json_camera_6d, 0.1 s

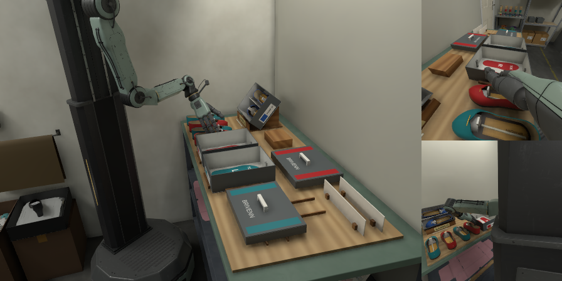R 21 -97 1815, 52 64 57, 14 59 -79, 39, tips 82 111 97, 31 167 121, 5 171 135, -21 152 135. Base. Camera 767, -7 -91 -41
{"arm": {"position": [0.021, -0.097, 1.815], "rotation": [0.843, -0.491, -0.218, 0.139, 0.592, -0.794], "gripper": 0.039, "thumb": [0.082, 0.111, 0.097], "index": [0.031, 0.167, 0.121], "middle": [0.005, 0.171, 0.135], "ring": [-0.021, 0.152, 0.135]}, "base": [0.000, 0.000, 0.000]}

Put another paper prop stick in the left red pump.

{"arm": {"position": [0.021, -0.097, 1.815], "rotation": [0.844, -0.491, -0.217, 0.139, 0.591, -0.794], "gripper": 0.033, "thumb": [0.069, 0.124, 0.088], "index": [0.034, 0.169, 0.119], "middle": [0.005, 0.182, 0.125], "ring": [-0.023, 0.173, 0.117]}, "base": [0.000, 0.000, 0.001]}
